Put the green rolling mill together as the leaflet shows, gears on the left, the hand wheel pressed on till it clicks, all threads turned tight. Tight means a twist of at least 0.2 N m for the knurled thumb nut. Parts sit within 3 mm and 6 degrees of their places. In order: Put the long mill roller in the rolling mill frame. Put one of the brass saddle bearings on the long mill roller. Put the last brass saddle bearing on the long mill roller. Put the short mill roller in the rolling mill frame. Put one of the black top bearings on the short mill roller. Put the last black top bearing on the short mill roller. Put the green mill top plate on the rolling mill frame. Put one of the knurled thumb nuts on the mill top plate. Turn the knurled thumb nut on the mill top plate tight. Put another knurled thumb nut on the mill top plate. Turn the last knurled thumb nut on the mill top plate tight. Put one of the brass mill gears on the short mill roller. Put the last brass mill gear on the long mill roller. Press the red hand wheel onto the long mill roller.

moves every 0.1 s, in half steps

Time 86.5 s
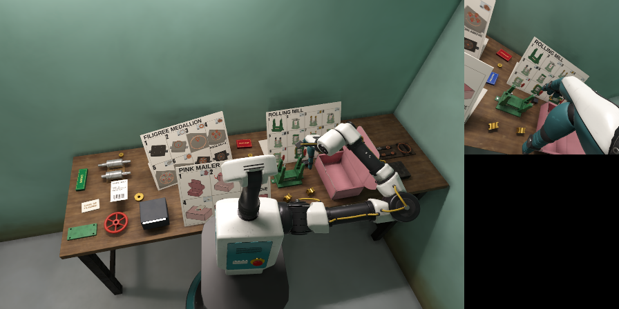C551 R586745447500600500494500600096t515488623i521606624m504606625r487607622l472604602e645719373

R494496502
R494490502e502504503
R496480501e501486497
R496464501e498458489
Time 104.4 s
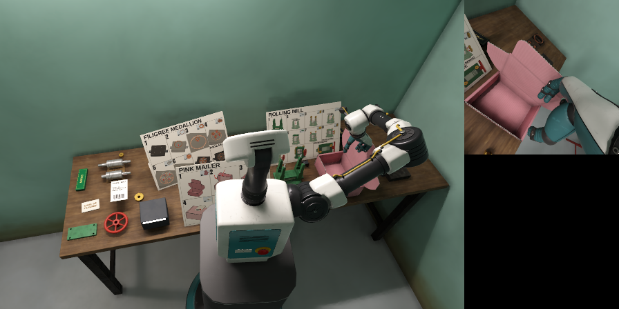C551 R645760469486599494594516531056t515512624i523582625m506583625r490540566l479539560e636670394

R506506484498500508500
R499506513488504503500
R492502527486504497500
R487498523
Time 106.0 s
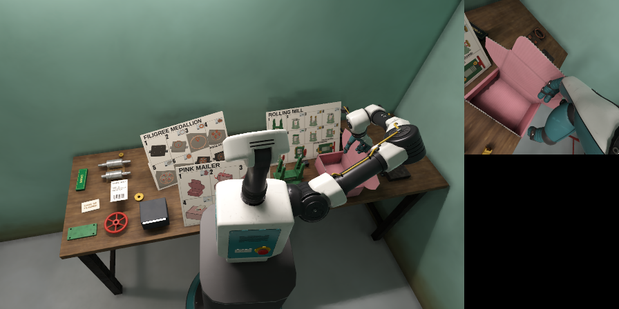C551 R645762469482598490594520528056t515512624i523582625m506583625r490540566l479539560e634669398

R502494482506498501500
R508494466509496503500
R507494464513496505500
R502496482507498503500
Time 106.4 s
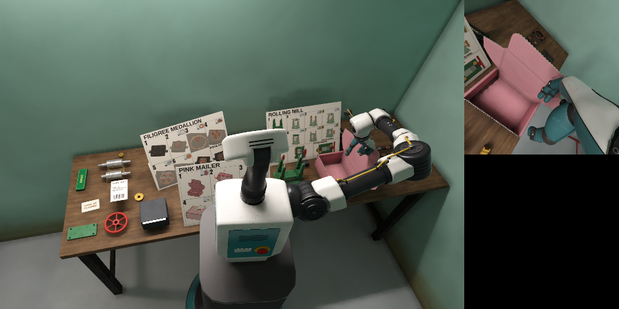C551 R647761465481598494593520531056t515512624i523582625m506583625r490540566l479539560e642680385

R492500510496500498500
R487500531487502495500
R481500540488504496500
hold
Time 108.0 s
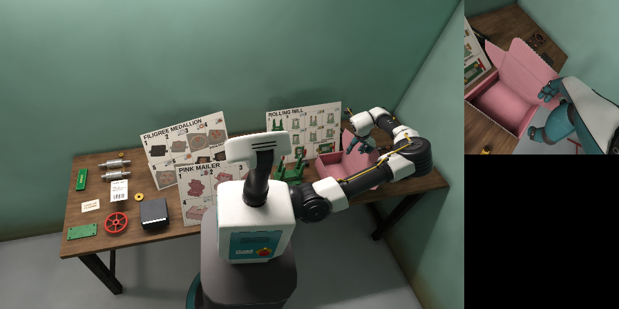C551 R646760468483598493593518532056t515512624i523582625m506583625r490540566l479539560e637672392

R492496513
hold
hold
hold
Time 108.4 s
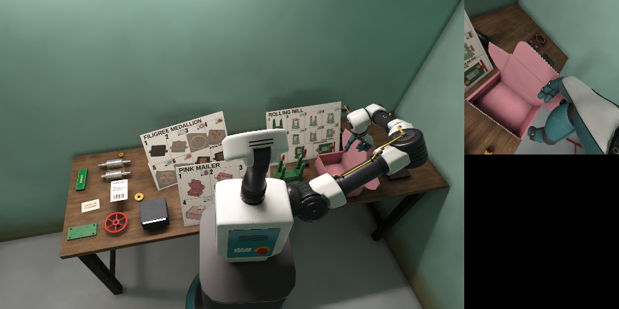C551 R645760470484598493593518532056t515512624i523582625m506583625r490540566l479539560e636670394

hold
hold
R496496498
R496498493499498503500
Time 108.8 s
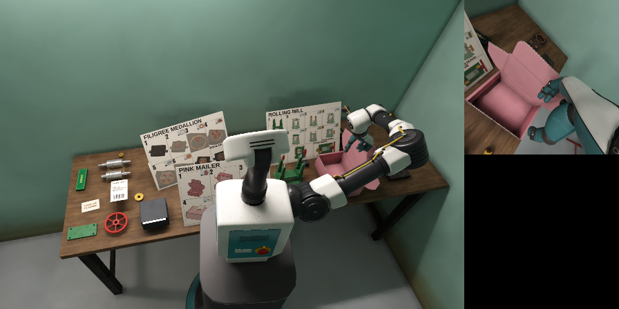C551 R645759469484598493593518532056t515512624i523582625m506583625r490540566l479539560e636670394

R495502489501496509500
R491504487502494513500
R488506486504492517500
R479508487503490519500
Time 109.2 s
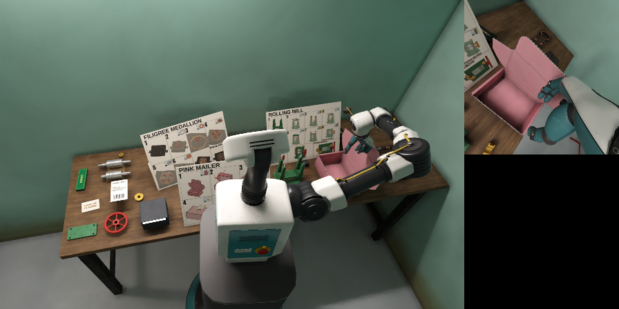C551 R644761467477597493590524535056t515512624i523582625m506583625r490540566l479539560e640676388

R472510490505486521500
R462512494507482524500
R452512501510478525500
R441512506511476527500
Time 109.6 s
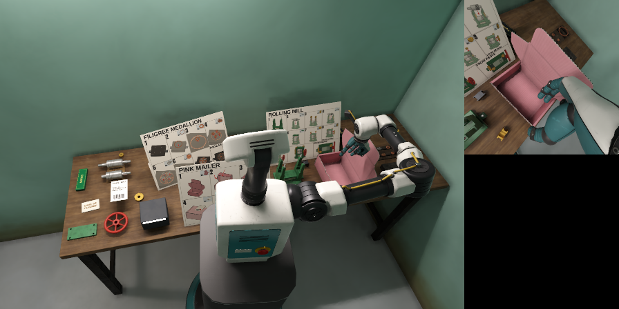C551 R637763466462592494581536546056t515512624i523582625m506583625r490540566l479539560e645691380

R434508513512474525500e509598477
R429504519514472524500e500604486
R425498524516472523500
R425494524516472520500
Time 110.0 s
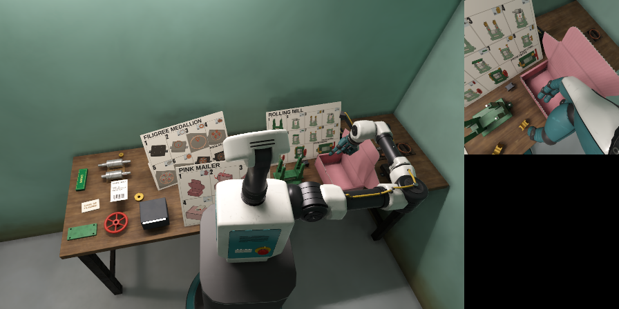C551 R624764469449586493564543563056t515512624i523582625m506583625r490540566l479539560e646709378

R428492525515474519500
R436490524515476514500
R447488521512482511500
R460488515510486508500
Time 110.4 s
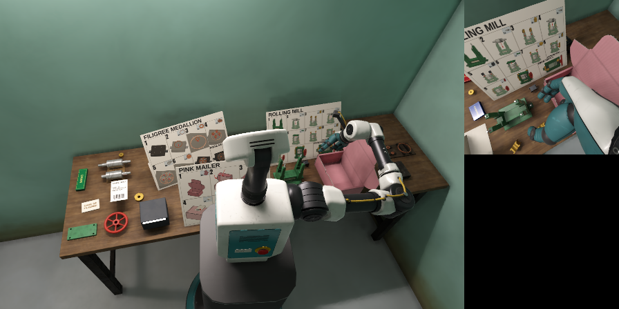C551 R611763473441581492548543576056t515512624i523582625m506583625r490540566l479539560e643723381

R472490509506492506500
R486494505
R494496502501498502500
hold
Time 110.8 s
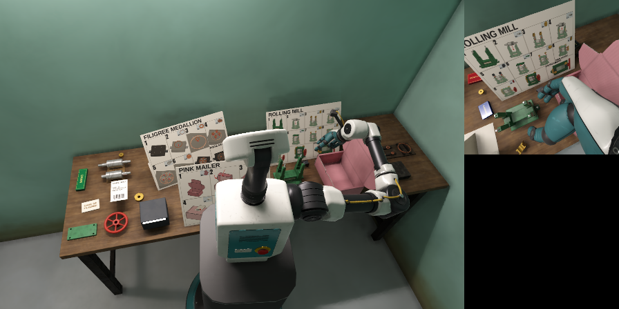C551 R608762475440579492544542579056t515512624i523582625m506583625r490540566l479539560e642726382

hold
hold
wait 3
R497498502
hold
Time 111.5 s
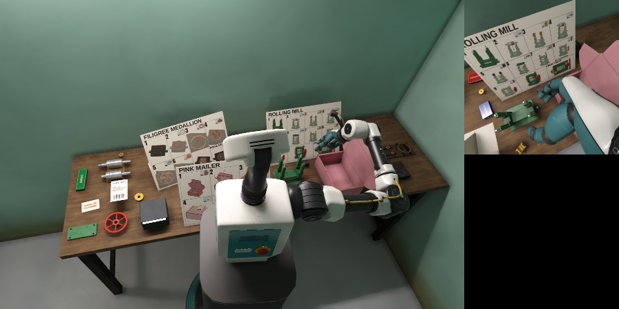C551 R608762475439579492544542580056t515512624i523582625m506583625r490540566l479539560e642726382

hold
hold
B500501502
B498507511
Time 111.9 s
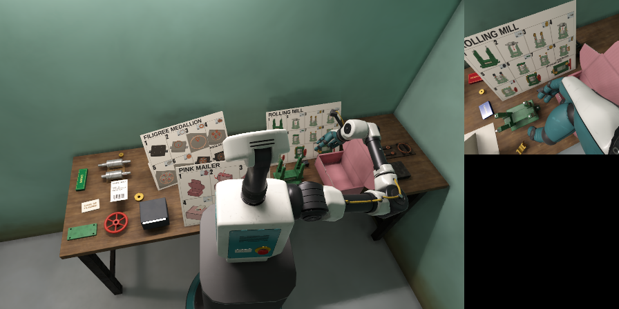C551 R607762475439579492544542580056t515512624i523582625m506583625r490540566l479539560e641727382

B495516525
B491525539
B488533552
B486539562
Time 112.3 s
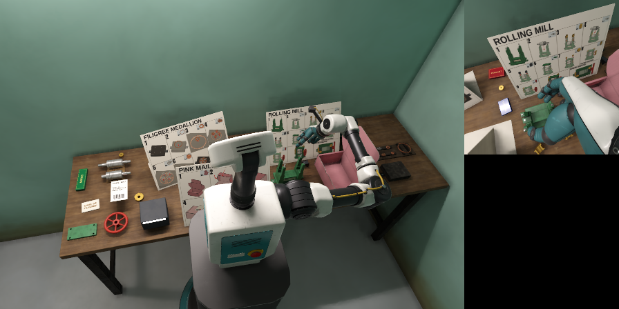C551 R581762481441579484533542585056t515512624i523582625m506583625r490540566l479539560e629727391

B484545570
B483547574
R503498498 B482548577
B483546574
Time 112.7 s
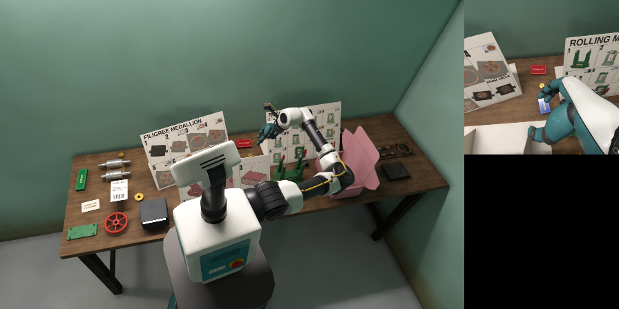C551 R535762482446579472514542590056t515512624i523582625m506583625r490540566l479539560e602727404

B484543569
B486538560
B489531550
B492523537
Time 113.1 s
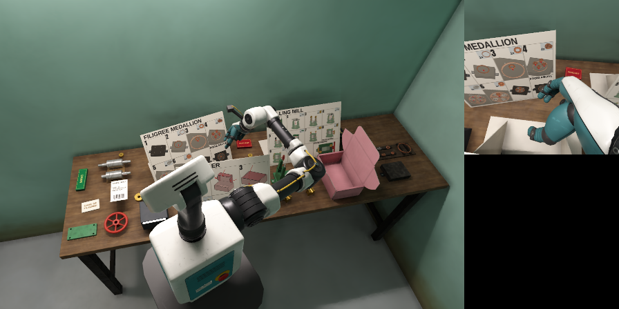C551 R500762476451579464500542591056t515512624i523582625m506583625r490540566l479539560e577726411

B496513521
B499505509
B502503508
B505506517
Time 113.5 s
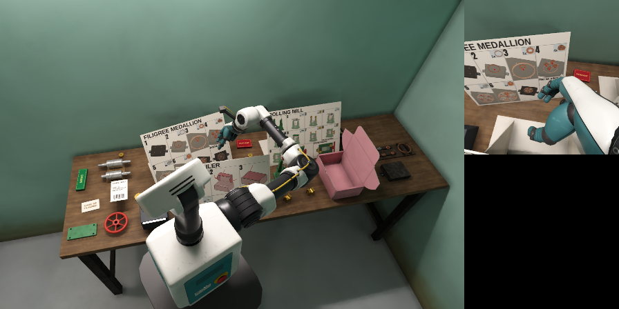C551 R494762475452579462496542591056t515512624i523582625m506583625r490540566l479539560e571726413

B508510528
B511514538
B513518548
B515521556
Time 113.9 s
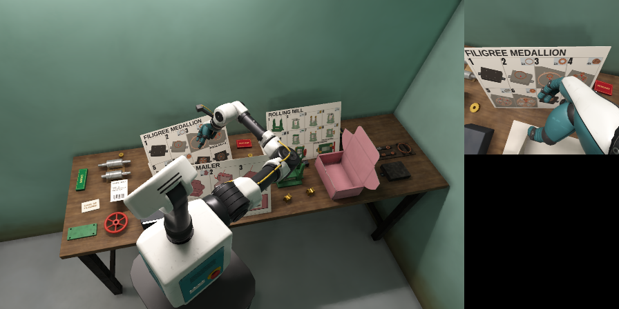C551 R467762476457579456485542590056t515512624i523582625m506583625r490540566l479539560e555727422

B517523564
B519526570
B520528577
B521530581
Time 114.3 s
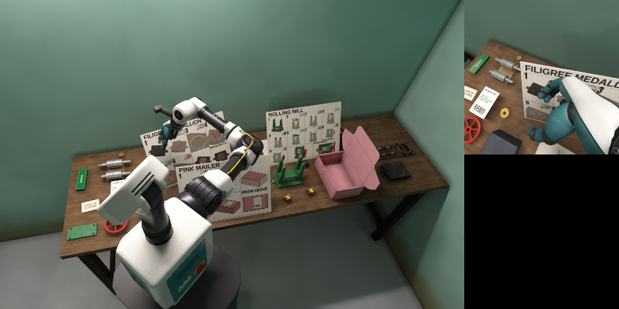C551 R424762471467579448467542585056t515512624i523582625m506583625r490540566l479539560e522726436

B521531584
B521531583
B521531583
B521530580
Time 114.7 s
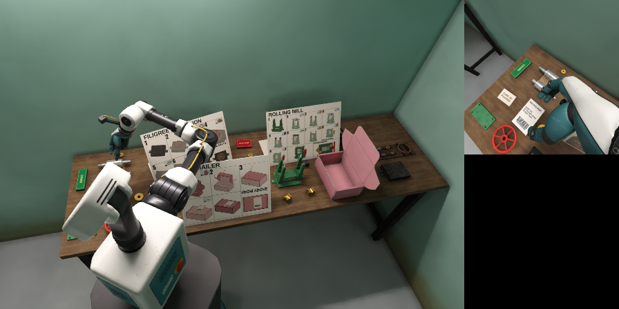C551 R376762453481579442447542574056t515512624i523582625m506583625r490540566l479539560e480726443

B520529578
B519527574
B518525568
B516522561
